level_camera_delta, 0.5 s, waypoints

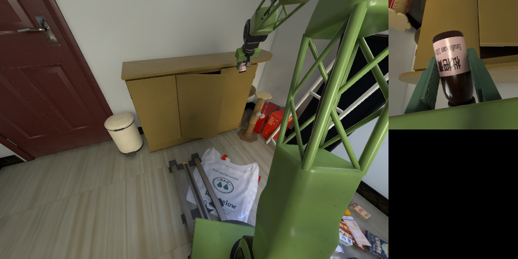R 294 252 859, 9 80 60, -97 20 -11, 40. Base. Head 8 42. Camera 1096, 0 67 74, 100 0 0

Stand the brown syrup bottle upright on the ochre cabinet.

R481450679526505517488 B500500500
